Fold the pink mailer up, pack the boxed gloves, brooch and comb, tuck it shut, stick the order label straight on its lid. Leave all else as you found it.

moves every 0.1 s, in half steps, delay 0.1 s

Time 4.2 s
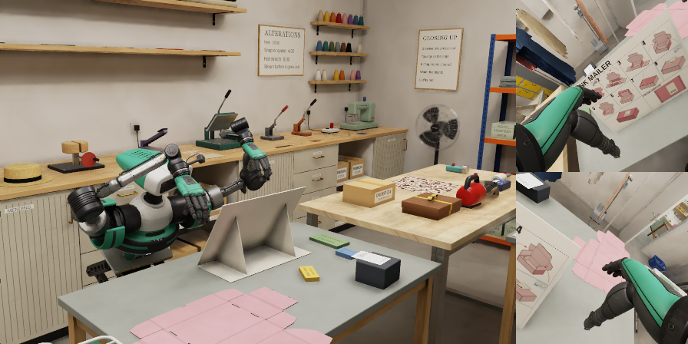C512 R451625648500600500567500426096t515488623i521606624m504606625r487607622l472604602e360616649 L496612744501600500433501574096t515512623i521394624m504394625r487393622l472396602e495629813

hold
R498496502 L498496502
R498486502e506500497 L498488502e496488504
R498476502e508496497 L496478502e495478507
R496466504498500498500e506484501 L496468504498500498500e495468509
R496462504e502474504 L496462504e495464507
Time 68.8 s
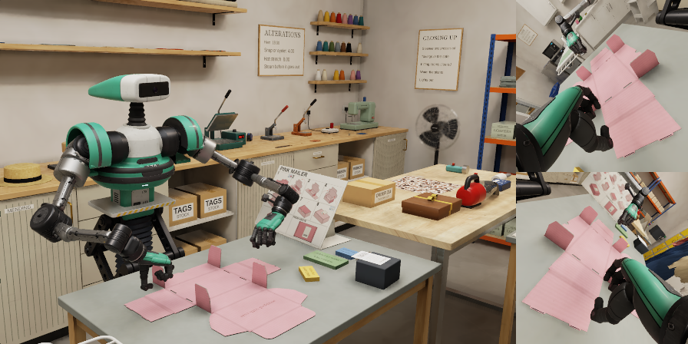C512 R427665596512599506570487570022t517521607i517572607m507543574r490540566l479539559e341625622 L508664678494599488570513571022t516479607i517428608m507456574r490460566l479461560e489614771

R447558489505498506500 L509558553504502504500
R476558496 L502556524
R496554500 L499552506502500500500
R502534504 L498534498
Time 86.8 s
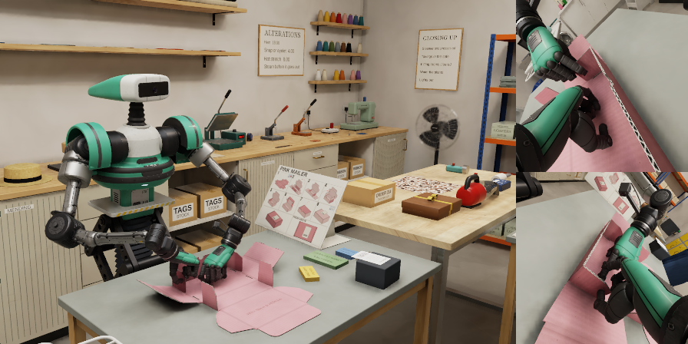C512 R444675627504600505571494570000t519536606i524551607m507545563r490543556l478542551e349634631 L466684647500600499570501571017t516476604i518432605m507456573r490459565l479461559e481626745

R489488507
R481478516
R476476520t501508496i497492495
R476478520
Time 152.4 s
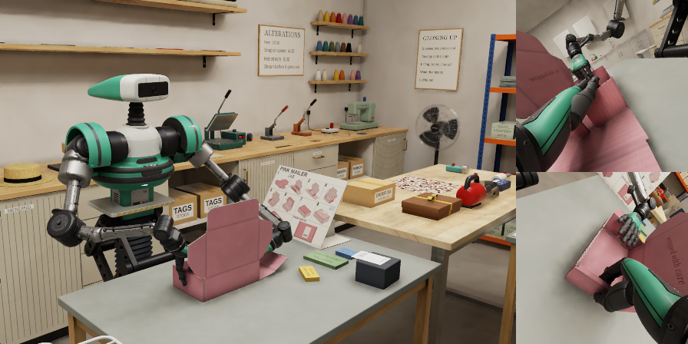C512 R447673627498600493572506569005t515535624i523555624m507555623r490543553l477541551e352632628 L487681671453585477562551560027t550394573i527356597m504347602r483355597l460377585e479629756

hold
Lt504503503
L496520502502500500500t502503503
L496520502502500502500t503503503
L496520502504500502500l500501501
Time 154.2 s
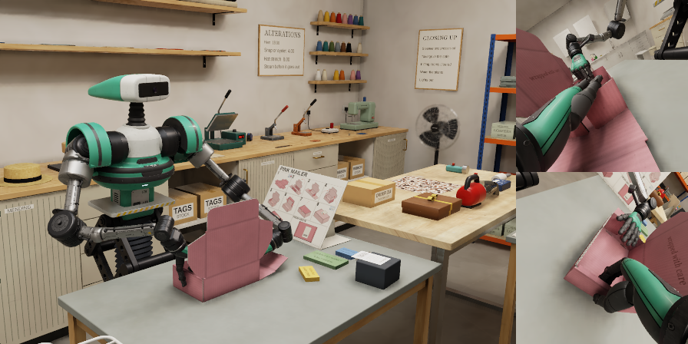C512 R447673627497600494572506569010t515532625i523557624m506557623r490543552l477541550e353632628 L487681671452585479562550561030t556396574i527356597m504347602r483355597l460377585e479629756

R494514497 Lt501501502l499500500
Rr500500502
R496512496 Lt501501502
Ri501500500 L496518502t500501502
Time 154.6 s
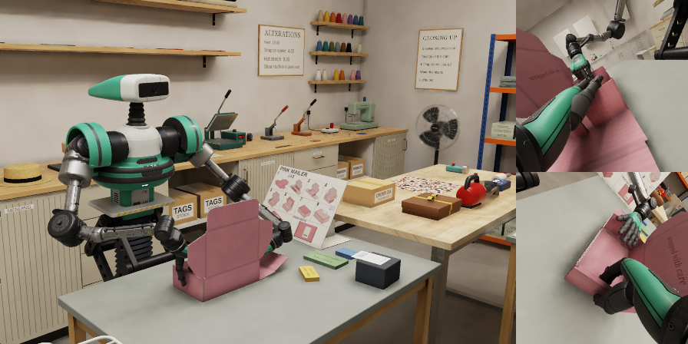C512 R447673627497600494572506569011t515532624i522557624m506558623r490543552l477541551e353631628 L487681671452585478562550561030t557396574i527356597m504347602r483355597l460377585e479629756

Rr499500502 Lt502502502l500500501
hold
hold
R496512496r500500502 Lt501502502
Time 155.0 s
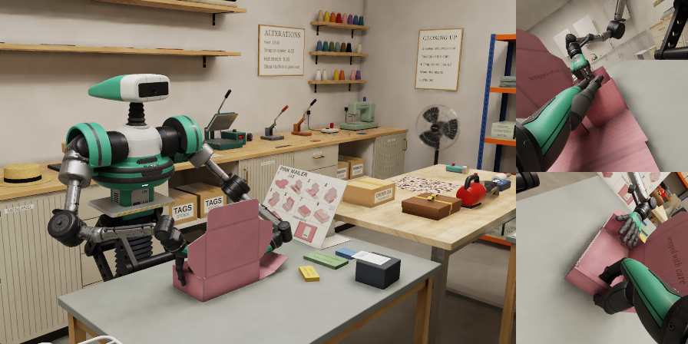C512 R447673627496600494572506569011t515532624i523557624m506558623r489543552l477542551e353631628 L487680671452585478562550561030t558397574i527356597m504347602r483355597l460376584e479629756

R496510496 Lt500501502
R496508496r500500502 Lt498501502
R496506496
Rr500500502 Lt499501501l501500500
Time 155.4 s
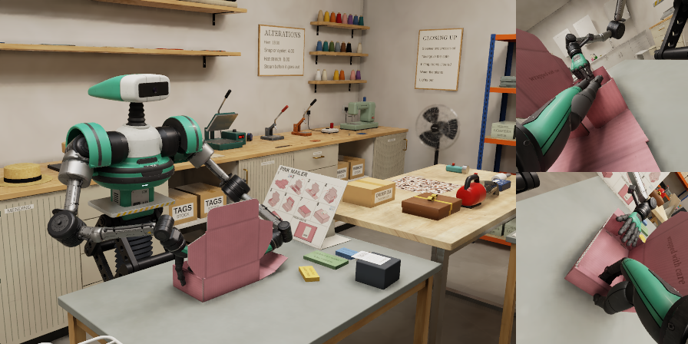C512 R446673627496600495572506569011t515532624i523558624m506558623r490543553l477542551e353631628 L487680671452585478562550561030t555396575i527356597m504347602r483355597l460377585e479629756

R498504496 Lt499500501
R498502498 Lt503501501
R498500498i499499499 Lt503501501l499500499
R500498498 Lt501501501
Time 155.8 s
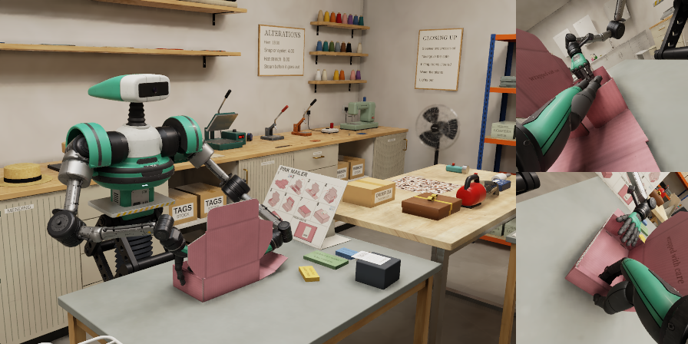C512 R446673627496600495572507569012t515532624i523558624m506559623r490543555l477542551e353631628 L487681671452585478562550561029t556396574i527356597m504347602r483355597l461376584e479629756

R500498498 L496518504t500501501l499501501
Rr500500499 Lt500501502l500502502
R500500498i500498499
Rm500499499
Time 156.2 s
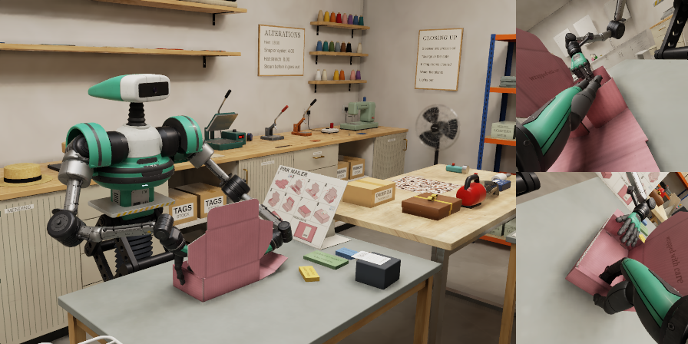C512 R446672627496600495572507569012t515532624i522559624m506559623r490543555l477541551e353631627 L487681671452585478562550561029t556396574i527356597m504347602r483355597l460377585e479629757

Ri500497499r500500499 Ll500502502
R502500498t500496500i500501500m501502500r500499500l500500501 Lt501502502
R502498498504500498500t500495500i500505501m501506501r500497503l501499504 Ll500502502
R504498500506500495500i500507501m500507502r500499505l501499503 Lt501501502
R504498500507500493500i501506501r500499509l501498505
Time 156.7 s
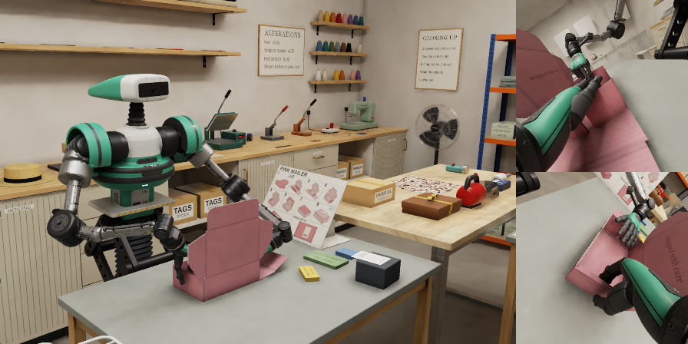C512 R446672627496600496572505569017t515529624i523560624m507562623r490541555l477541552e352631627 L487681671452585478562550561029t555396575i527356597m504347602r483355597l460379587e479629757

R504496502509500491500i501503501m499502501l500500503 Ll500500501
R502496500509500491500l500501503 Lt501501501
R502498500507500493500r500500502l501500502 Lt500501501l500499500
R502502500504500496500r500500502 Ll499498498
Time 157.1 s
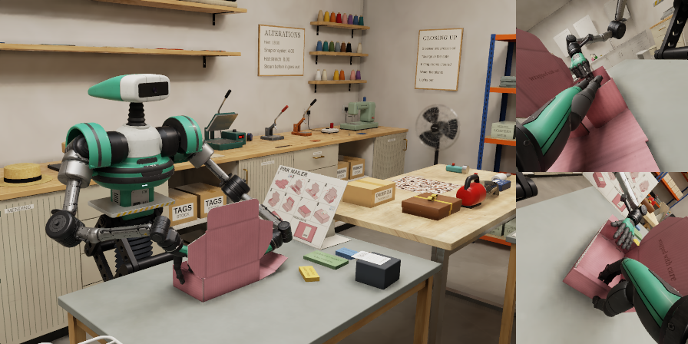C512 R447671627502600502572497569024t515527624i524566625m506566625r490540564l478540557e351632628 L487681671452585478562550561029t556396575i527356597m504347602r483355597l461379587e479629757

hold
Rl500500501 Ll499499499
Rr500500501 Lt500501501l499499499
Lt502501501
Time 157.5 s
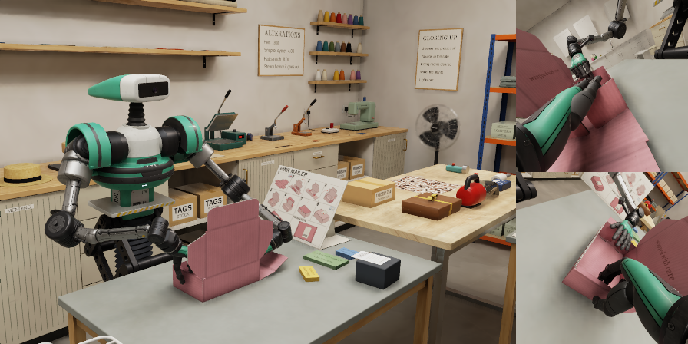C512 R447671627504600503572495569024t515527624i524566625m506566625r490540565l478540558e350632629 L487681671452585478562550561029t554396574i527356597m504347602r483355597l460376584e479629756

R502504500r500500501l501499501 Ll500501501
R500510498
R500518498 Ll500501500
R498526498r500500502
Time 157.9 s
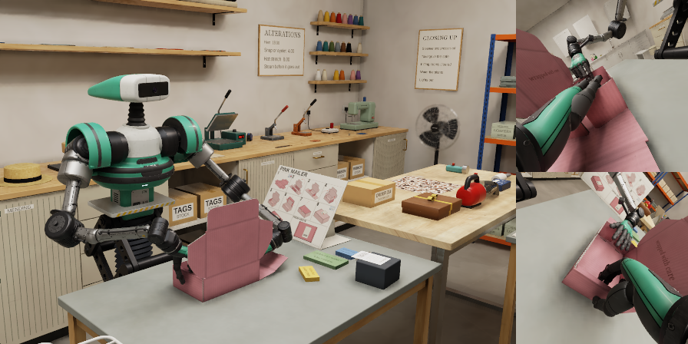C512 R447671627505600503572494569024t515527624i524566625m506566625r490540565l479539560e350632629 L487681671452585478562550561029t556396574i527356597m504347602r483355597l460376584e479629756

R498532496 Ll500501501
R496538496 Lt501502502
R493542495503500506500r500500505
R493542495503502508500r500500506 L496520500t501502502l501501502
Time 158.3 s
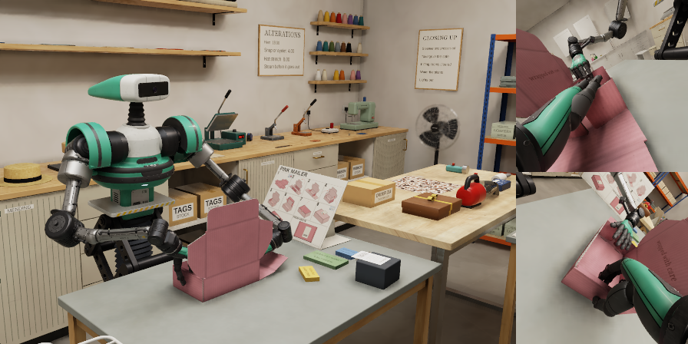C512 R447672628507600502572494569024t515527624i524566625m506566625r490541561l479539560e350633629 L487681672452585478562550561029t555396574i527356597m504347602r483355597l460377584e479629756

R493542495503502510500 Lt501501502
R491540495r500499509 Lt500501502
Rr500498511 L498520502t501501501l500501501
Rr500498512 Lt502502501
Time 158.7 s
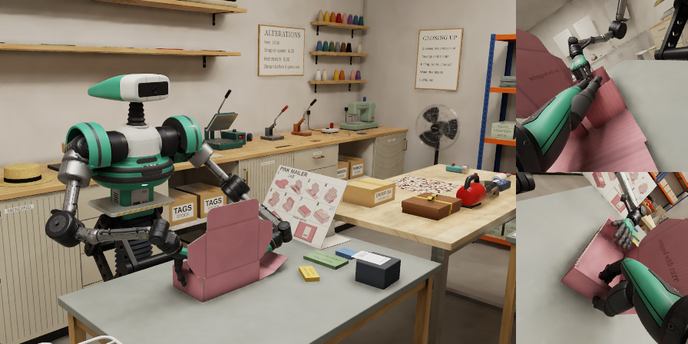C512 R448673628506600500572496569024t515527624i524566625m506566625r490542558l479539560e351633629 L486680671452585479562550561029t554396575i527356597m504347602r483355597l461377585e479629756

Rr500498513 Lt503502501
Rr500498514 Lt502502502
Rr500499515
R491536493t500499500r500499512 L496518500l499501500
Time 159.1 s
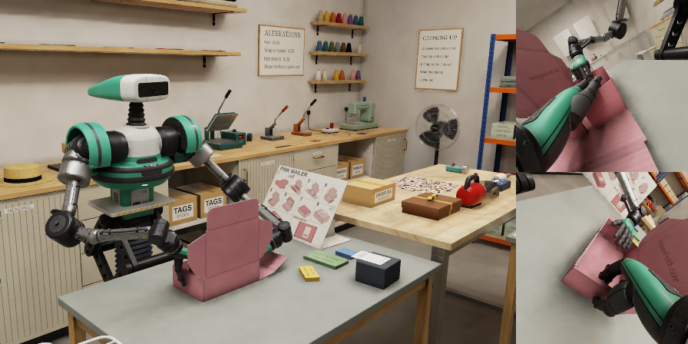C512 R448673628506600500572496569024t515527624i524566625m506566625r490541559l479539560e350633629 L487681672452585479562550561029t554396574i527356597m504347602r483355597l461377585e479629756

R491522495t500503500i500498500m500498500r500500507l500501499 L496504500
R491506495t501508499i499495499m500496499r500500504l500500498 L498488500502498502500
R491490495507500505500t501511497i499494498m500495498r500501500l501500497 L498466498l500499500
R493476495t500498500i500502500m500502500r500498505l500500501 L502446502t501500500l500500501
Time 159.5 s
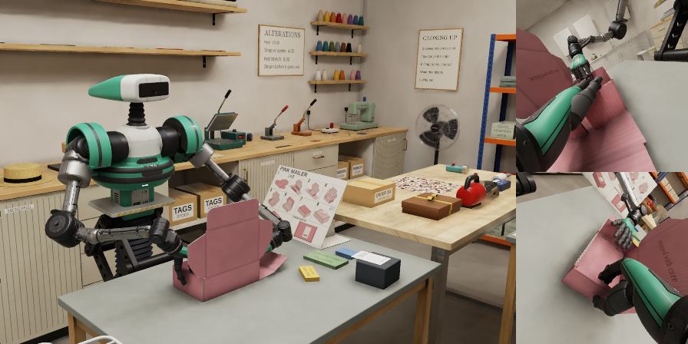C512 R447672627504600501572497569019t515530624i524564625m506564625r490541561l479539559e350632629 L486680672451585479561550561030t555397576i527356597m504347602r483355597l460378585e479629757

R498462498t499495501 L515436515501500492500t501499499l501500500
R500456502504500500500t499493502i501504501r500499503 L533436531505498484500t500499498
R500456502r500501501 L546440542506496477500t499499499l500499499
R500458500 L553446547508496475500t500500499
